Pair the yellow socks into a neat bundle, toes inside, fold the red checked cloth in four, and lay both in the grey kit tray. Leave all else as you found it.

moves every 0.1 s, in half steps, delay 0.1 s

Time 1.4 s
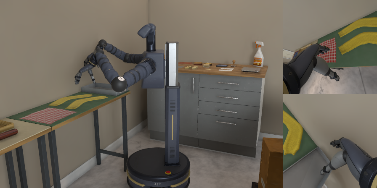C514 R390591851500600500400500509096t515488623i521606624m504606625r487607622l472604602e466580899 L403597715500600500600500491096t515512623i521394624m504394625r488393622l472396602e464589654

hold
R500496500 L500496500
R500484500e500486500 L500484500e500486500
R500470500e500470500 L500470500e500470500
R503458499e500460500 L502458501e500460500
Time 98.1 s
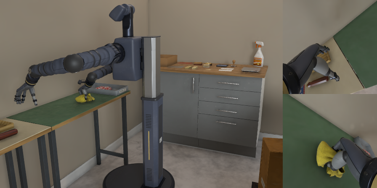C514 R384644769498600501425497566011t514517624i519543623m504543624r487547622l472549610e448584819 L331611641500600500588500453096t515512623i521394624m504394626r487393621l472395602e416547584

R501482503
R501462503t502518496
R504444505t502518497
R511434512500496500500
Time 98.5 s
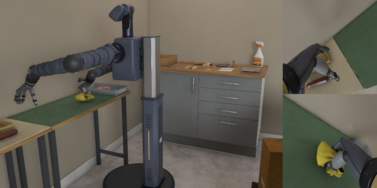C514 R384638769497600502425497566010t514519624i519544623m504544624r487547622l472549610e447582820 L331611642500600500588499453096t515512623i521394624m504394626r487393621l472395602e416547584

R521430527498492499500e519456538
R533430546499490497500
R545436561499486497500
R554448569498486496500
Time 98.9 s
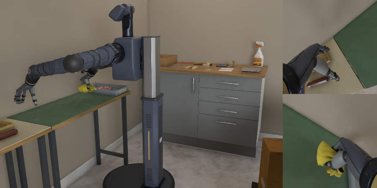C514 R389623777498600502421497561010t514519624i519545624m504545625r487547622l472549610e452574828 L331611641500600500588499453096t515512623i521394624m504394626r487393621l472395602e416546584

R558460574498486496500
R561476580498488499500e614450555
R565490585500490500500
R567494586500490500500
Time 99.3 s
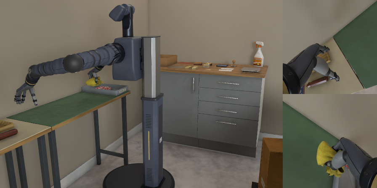C514 R403615794499600500415499553010t515519624i519545624m504545625r487547622l472549610e474564841 L331611641501600500588499453096t515512623i521394624m504394626r487393621l472395602e416547584

R567496586500490500500
R567498586500492500500
R567502586499494497500
R564506587
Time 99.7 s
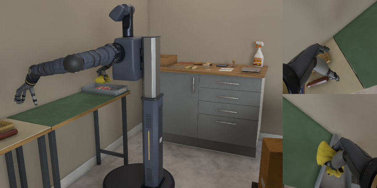C514 R418615812499600500412499547010t515519624i519545624m504545625r487547622l472549610e504554844 L331611641500600500588499453096t515512623i521394624m504394626r487393621l472395602e416547584

R564508587500500500500
R562514581
R557518575
R545528561
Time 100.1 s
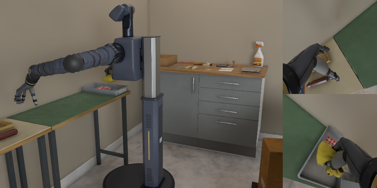C514 R432617830500600500411500546010t516519624i519545624m504545625r487547622l472549610e526544839 L331611641500600500588499453096t515512623i521394624m504394626r487393621l472395602e416547584

R534534544
R519530526
R510522514
R504510505
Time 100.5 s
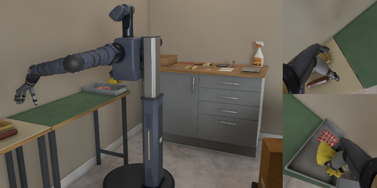C514 R438624839500600500411500546010t516519624i519545624m504545625r487547622l472549610e532540836 L331611641500600500588499453096t515512623i521394624m504394626r487393621l472395602e416547584

hold
hold
hold
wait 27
R500508500
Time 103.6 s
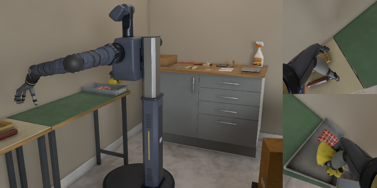C514 R438624839500600500411500546010t516519624i519545624m504545625r487547622l472549610e532540836 L331611641500600500588499453096t515512623i521394624m504394626r487393621l472395602e416547584

R500520500500498500500
R500536500
R499550497
R499556497
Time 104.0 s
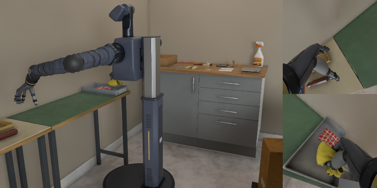C514 R438629839500600500411500546010t516519624i519545624m504545625r487547622l472549610e530541837 L331611641500600500588499453096t515512623i521394624m504394626r487393621l472395602e416547584

R498552499
R500538500
R502524501
R500512500
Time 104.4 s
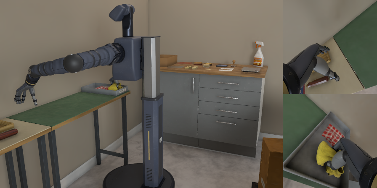C514 R438640839500600500411500546010t516519624i519545624m504545625r487547622l472549610e525545839 L331611641500600500588499453096t515512623i521394624m504394626r487393621l472395602e416547584

hold
hold
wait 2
Ri501492496m500498498r500501500l500501500
Rt500506499i502507502m499512502r499511502l496513503
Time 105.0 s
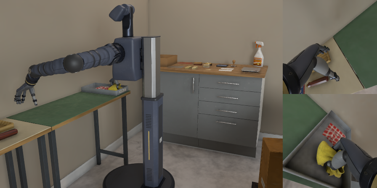C514 R438641839500600500411500546010t516520624i519545624m504545625r487547622l472549610e524546840 L331611641500600500588499453096t515512623i521394624m504394626r487393621l472395602e416547584

Rt500489502i502534505m499536504r498530503l496528503
Rt499477500i502545502m500545501r497545500l499540498
Rt499476500i499542498m501533499r500532498l503530495
Rt500487498i498522496m501517497r503515498
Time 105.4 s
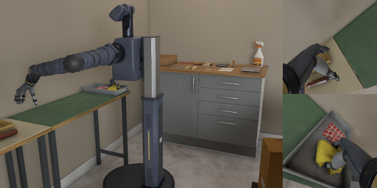C514 R438641839500600500411500546064t515505625i523583628m503584628r485585625l469584611e524546840 L331611641500600500588499453096t515512623i521394624m504394626r487393621l472395602e416547584

Rt500496499i498508498m501508498r503508498l503509497
hold
Rl500507497
Ri500499500m500501500
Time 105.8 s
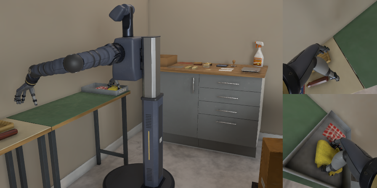C514 R438641839500600500411500546085t515497624i521597625m504596625r488597622l473594607e524546840 L331611641500600500588499453096t515512623i521394624m504394626r487393621l472395602e416547584

hold
hold
R500498500
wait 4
R500498500
hold
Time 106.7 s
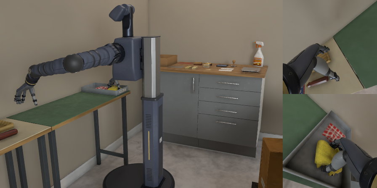C514 R438641839500600500411500546085t515497624i521596625m504597625r488597622l473595607e525546840 L331611641500600500588499453096t515512623i521394624m504394626r487393621l472395602e416547584

hold
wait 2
R500498500
hold
hold
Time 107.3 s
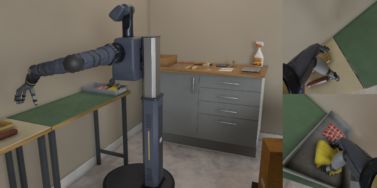C514 R438641839500600500411500546085t515497624i521596625m504597625r488597622l473595607e525546839 L331611641500600500588499453096t515512623i521394624m504394626r487393621l472395602e416547584

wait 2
R500498500
hold
R500492500
R500484500t500496500i500504500m500504500r500504500l499506497
R500470500t500491499i500509499m500510500r500508500l499509495
